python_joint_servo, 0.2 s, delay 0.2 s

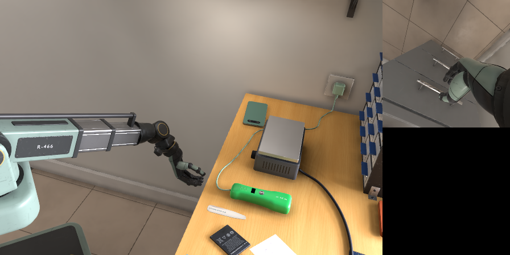R joints -14 69 100 92 -46 -54 -95, 697 -2 37, 67 -72 -19, -11 15 -98, 32, tips 15 23 124, 21 70 126, 4 70 125, -12 71 122. Torso joints 381. Camera 149 -920 1017, 39 72 -58, 89 -45 5
arm.servo_j([-0.250, 1.196, 0.100, 0.092, -0.800, -0.946, -1.653])
arm.gripper.move(0.032)
arm.move_thumb(0.015, 0.023, 0.124)
arm.move_index(0.021, 0.070, 0.126)
arm.move_middle(0.004, 0.070, 0.125)
arm.move_ring(-0.012, 0.071, 0.122)
torso.move(0.381)

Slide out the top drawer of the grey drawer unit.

arm.servo_j([-0.235, 1.183, 0.103, 0.095, -0.819, -0.918, -1.695])
arm.move_ring(-0.012, 0.070, 0.122)
